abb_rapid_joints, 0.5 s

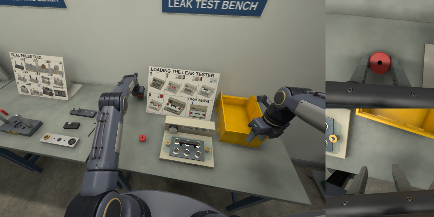R joints 3 8 -3 104 -21 67 -18, 399 -309 208, 0 0 -100, 34 -94 0, 44. L joints 5 73 -19 34 5 45 -14, 775 315 23, 45 0 -89, 0 -100 0, 39. Torso joints 539. Base. Camera 52 13 702, 67 12 -74, 17 -99 0
T_ROB_R: MoveAbsJ [3.0,8.2,-3.3,103.9,-21.2,66.8,-17.7], vmax, fine, tool0;
T_ROB_R: g_MoveTo 44.5;
T_ROB_L: MoveAbsJ [5.2,72.5,-19.1,33.5,4.8,44.7,-13.6], vmax, fine, tool0;
T_ROB_L: g_MoveTo 39.0;
Set_torso [538.7];
Set_base [0.0,0.0,0.0];

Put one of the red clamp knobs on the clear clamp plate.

T_ROB_L: MoveAbsJ [4.4,70.3,-19.2,33.2,4.5,47.4,-13.3], vmax, fine, tool0;
T_ROB_L: g_MoveTo 29.3;
